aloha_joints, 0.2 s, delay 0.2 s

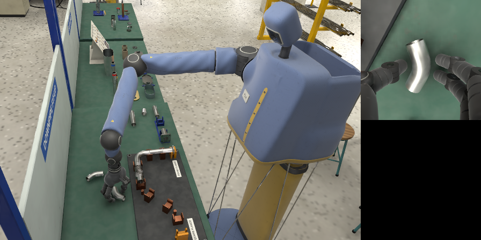R joints 85 20 -111 88 -67 -4 131, 779 -35 25, 0 1 -100, 89 46 0, 47, tips 0 -35 176, 15 34 178, -15 34 178. Torso joints 844. Base. Camera 838 941 1240, -28 -75 -60, -95 29 8
[1.489, 0.345, -1.935, 1.534, -1.171, -0.065, 2.278, 0.31, 0.000, -0.035, 0.176, 0.015, 0.034, 0.178, -0.015, 0.034, 0.178, 0.844, 0.000, 0.000, 0.000]

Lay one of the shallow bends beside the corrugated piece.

[1.489, 0.345, -1.935, 1.534, -1.171, -0.065, 2.278, 0.08, 0.000, -0.021, 0.175, 0.015, 0.022, 0.177, -0.015, 0.022, 0.177, 0.844, 0.000, 0.000, 0.000]
